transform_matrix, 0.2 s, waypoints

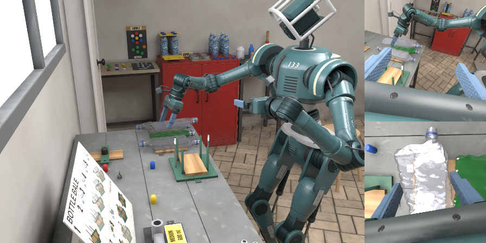R 585 -224 133, 41 4 -91, 6 -100 -2, 81. L 407 216 343, -1 -99 -16, -100 2 -4, 110. Base. Camera 1054 1232 728, -33 -87 -36, -93 36 -2
right matrix: 0.910 0.057 0.412 0.585 0.045 -0.998 0.039 -0.224 0.413 -0.017 -0.911 0.133; gripper: 0.081
left matrix: -0.043 -0.999 -0.010 0.407 -0.158 0.017 -0.987 0.216 0.986 -0.041 -0.159 0.343; gripper: 0.110
base: 0.000 0.000 0.000

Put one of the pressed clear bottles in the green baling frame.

right matrix: 0.890 0.217 0.402 0.583 0.193 -0.976 0.100 -0.214 0.414 -0.011 -0.910 0.167; gripper: 0.080
